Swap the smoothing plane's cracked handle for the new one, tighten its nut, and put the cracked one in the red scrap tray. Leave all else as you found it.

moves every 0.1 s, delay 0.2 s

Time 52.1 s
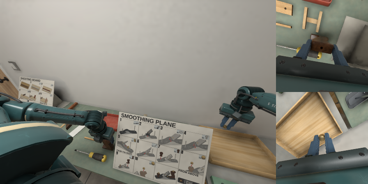C532 R620606332500600500421500561017e605541260 L456627326505598517597500476057e386545301

L500500500500500500490
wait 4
L498490501
L496478504
L494469513
L494465523
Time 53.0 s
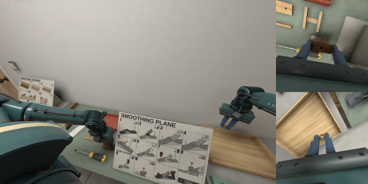C532 R620606332500600500421500561017e605541259 L455624326505598517597500476056e384544299

L497465535
L501466545
L506470552
L511474555500501500500
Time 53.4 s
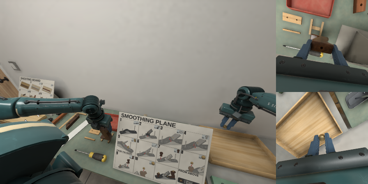C532 R620606332500600500421500561017e605541260 L454609338505598517597500475056e384543299

L519476554
L528477548
L541481533
L554485518
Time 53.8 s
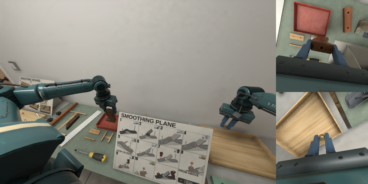C532 R620606332500600500421500561017e605541260 L460598361505599516597500474056e396542314

Re501500500 L560492502e543480531
L562495491e544479527
L561495487e545488523
L561498485e547494520
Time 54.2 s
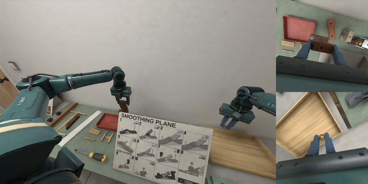C532 R620607332500600500421500561017e605542259 L483593367504599517597501474056e415537328

L561497487500501499500
L561497486
L561497485
L560497485e555495505
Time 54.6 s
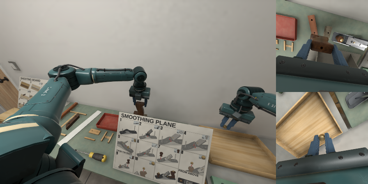C532 R620606332500600500421500561017e605541259 L510591360504599517596500474056e437535336

L559499484
L557499484
L555501483500501500500
L554501482
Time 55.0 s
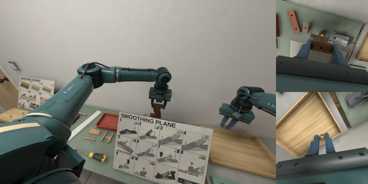C532 R620606332500600500421500561017e605541260 L536590354504599517596501474056e462534337

L553501482e552500484
L552502482
L546502484
L540502485500500499500
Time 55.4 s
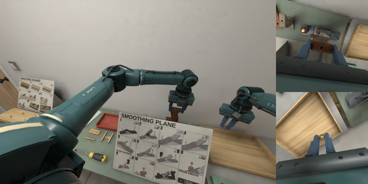C532 R620606332500600500421500561017e605541260 L559591346504599516596501473056e485535330

L530501490
L519500494
L509500497
hold
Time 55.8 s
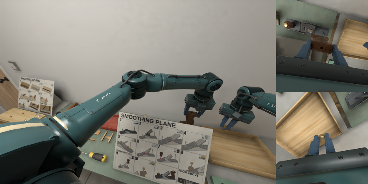C532 R620606332500600500421500561017e605541260 L575591340504599516596500473056e499537321

hold
L500505506
L501510510501499500500
L502512509
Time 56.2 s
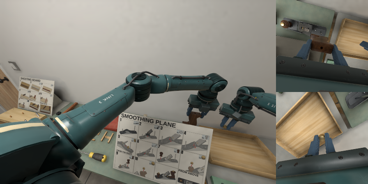C532 R620606332500600500421500561017e605541260 L577591340505599517596500473056e500538321

L501510507
L500508504
L500507501
L500506500
